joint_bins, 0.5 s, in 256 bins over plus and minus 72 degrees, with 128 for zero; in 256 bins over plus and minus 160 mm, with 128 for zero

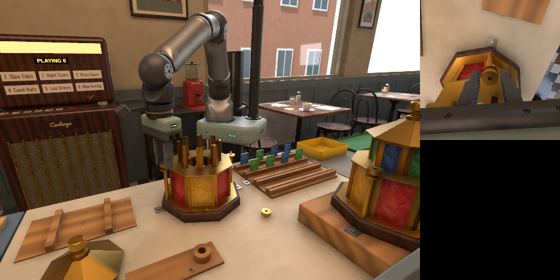R joints -24 47 -20 73 17 62 -159, 656 136 131, 0 0 -100, -32 -95 0, 31. Torso joints 535. Base. Camera 1059 485 362, -84 -45 -32, -46 89 -2

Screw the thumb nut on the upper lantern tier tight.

128 128 128 128 128 128 128 0 128 128 128 128
